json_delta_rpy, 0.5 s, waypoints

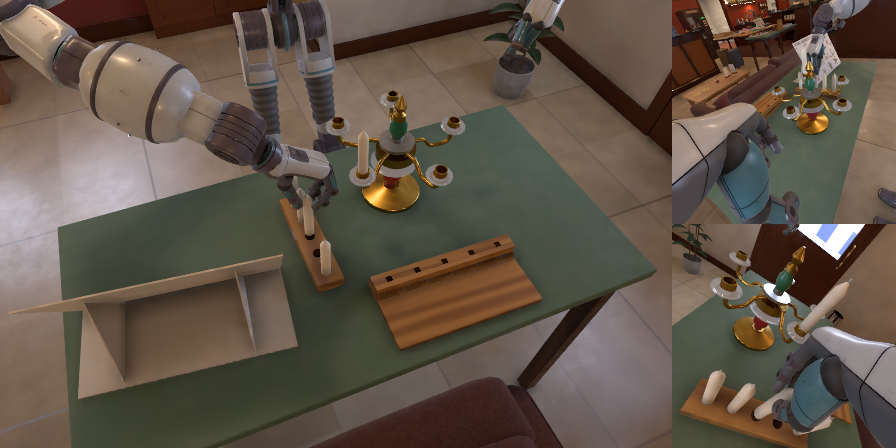R 603 -129 153, 1 0 -100, 8 100 0, 10, tips 22 39 153, 34 67 154, 9 73 154. L 387 447 262, -22 -26 -94, -78 63 0, 40, tips 22 -16 146, 22 -99 147, 8 -54 93. Base. Camera 1267 -291 941, -58 20 -79, 32 95 0

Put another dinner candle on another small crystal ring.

{"right": {"position": {"x": 36.8, "y": 27.9, "z": 105.2}, "rotation": {"roll": 0.0, "pitch": 0.2, "yaw": 0.0}, "grip": 0.00, "thumb": {"thumb_x": 0.0, "thumb_y": 10.9, "thumb_z": -2.9}, "index": {"index_x": -1.3, "index_y": -5.5, "index_z": -1.9}, "middle": {"middle_x": -0.4, "middle_y": -6.2, "middle_z": -2.7}}, "left": {"position": {"x": 0.3, "y": -0.1, "z": 0.0}, "thumb": {"thumb_x": 0.0, "thumb_y": 0.0, "thumb_z": -0.1}, "index": {"index_x": 0.4, "index_y": -0.4, "index_z": 0.7}, "middle": {"middle_x": 0.0, "middle_y": 0.0, "middle_z": 0.1}}}
